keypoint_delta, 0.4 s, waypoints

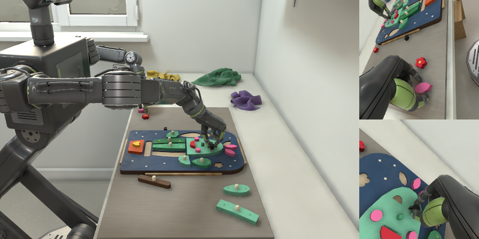R 119 576 1026, 1 100 -1, 100 -1 7, 2, tips 16 34 125, 16 56 126, 6 45 63, -10 43 55, -22 42 51. L -161 600 1393, 0 100 0, -53 0 85, 16, tips 15 -25 125, 15 -69 125, 6 -43 74, -10 -40 66, -22 -40 59. Base. Camera 1433, 0 43 90, 100 -1 0

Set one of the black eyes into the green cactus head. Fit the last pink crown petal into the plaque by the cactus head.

R500505500504500500495500499t501510497i502490497m500500500r500500500l500500500 L500503500498500504503500496t500500500i500500500m500500500r500500500l501500499 B500500500
